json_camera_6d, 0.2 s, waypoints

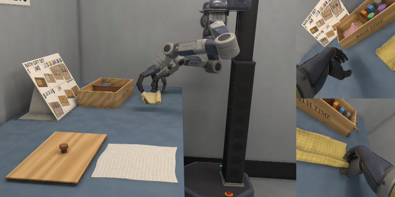R 68 -51 1972, -5 97 22, -94 -12 32, 33, tips 15 23 125, 21 71 125, 4 71 125, -13 71 122, -28 73 110. L -4 -46 1609, -2 97 26, 100 4 -8, 35, tips 15 -22 125, 21 -72 125, 4 -72 125, -13 -73 122, -27 -75 109. Base. Camera 475, 2 -97 -26
{"right": {"position": [0.068, -0.051, 1.972], "rotation": [-0.337, 0.192, -0.922, -0.940, -0.118, 0.319], "gripper": 0.033, "thumb": [0.015, 0.023, 0.125], "index": [0.021, 0.071, 0.125], "middle": [0.004, 0.071, 0.125], "ring": [-0.013, 0.071, 0.122], "little": [-0.028, 0.073, 0.110]}, "left": {"position": [-0.004, -0.046, 1.609], "rotation": [0.086, -0.253, 0.964, 0.996, 0.043, -0.078], "gripper": 0.035, "thumb": [0.015, -0.022, 0.125], "index": [0.021, -0.072, 0.125], "middle": [0.004, -0.072, 0.125], "ring": [-0.013, -0.073, 0.122], "little": [-0.027, -0.075, 0.109]}, "base": [0.000, 0.000, 0.000]}

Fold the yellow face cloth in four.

{"right": {"position": [0.068, -0.047, 1.972], "rotation": [-0.337, 0.191, -0.922, -0.940, -0.119, 0.319], "gripper": 0.033, "thumb": [0.015, 0.023, 0.125], "index": [0.021, 0.071, 0.125], "middle": [0.004, 0.071, 0.125], "ring": [-0.013, 0.071, 0.122], "little": [-0.028, 0.073, 0.110]}, "left": {"position": [-0.004, -0.046, 1.609], "rotation": [0.086, -0.253, 0.964, 0.996, 0.043, -0.078], "gripper": 0.035, "thumb": [0.015, -0.021, 0.125], "index": [0.021, -0.072, 0.125], "middle": [0.004, -0.072, 0.125], "ring": [-0.013, -0.073, 0.122], "little": [-0.027, -0.075, 0.109]}, "base": [0.000, 0.000, 0.000]}
